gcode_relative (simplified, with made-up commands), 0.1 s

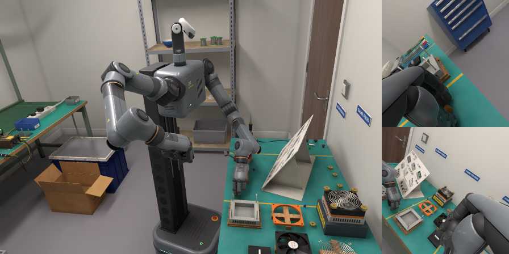R 359 -598 430, -3 20 -98, 82 56 9, 0, tips 24 44 81, 24 47 124, 6 44 75, -13 40 67. L 416 -193 19, 3 -9 -100, -20 97 -9, 23, tips 17 -27 124, 25 -67 125, 6 -67 124, -13 -41 67. Base. Camera 748 -1235 910, -43 79 -44, 89 44 -8

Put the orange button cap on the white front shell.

T2 G91 G1 X-0.8 Y0.8 Z3.0 A0.0 B0.0 C0.0 S13.6
